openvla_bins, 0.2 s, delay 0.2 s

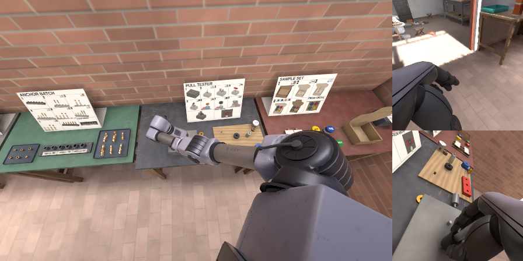R -91 52 929, 0 45 89, 98 15 -8, 17, tips 14 31 124, 22 65 125, 5 62 125, -12 57 122, -30 58 110. L -229 620 546, -49 25 83, 18 -91 38, 96, tips 15 12 123, 26 -105 124, 5 -106 125, -16 -106 122, -40 -102 103. Base. Head -59 63. Camera 1748, 0 -45 -89

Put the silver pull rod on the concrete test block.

128 127 126 128 128 128 7 128 128 128 128 128 128 128 128 128 128 128 128 128 128 128 128 128 128 128 128 128 255 128 128 128 128 128 128 128 128 128 128 128 128 128 128 128 128 128 128 128 128
